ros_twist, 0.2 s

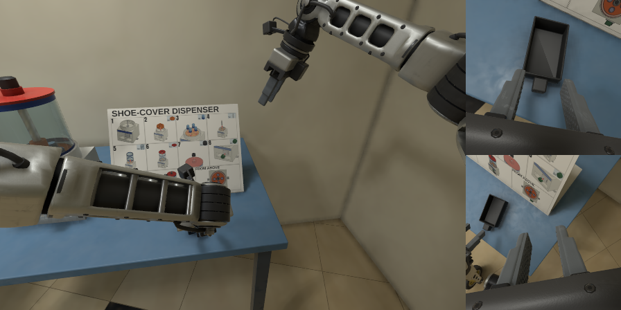R 586 -337 332, 36 23 -90, 54 -84 0, 30. L 505 -114 86, 66 -3 -75, -5 -100 0, 42. Base. Head -24 30. Camera 123 -37 479, 79 -35 -50, -40 -91 0

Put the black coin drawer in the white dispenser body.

right_twist: {linear: {x: 0.000, y: 0.000, z: 0.000}, angular: {x: 0.00, y: 0.00, z: 0.00}}
right_gripper: {position: 0.030}
left_twist: {linear: {x: 0.005, y: -0.006, z: -0.032}, angular: {x: -0.02, y: -0.06, z: 0.01}}
left_gripper: {position: 0.042}
cmd_vel: {linear: {x: 0.000, y: 0.000}, angular: {z: 0.00}}
head: {pan: 0.00, tilt: 0.00}
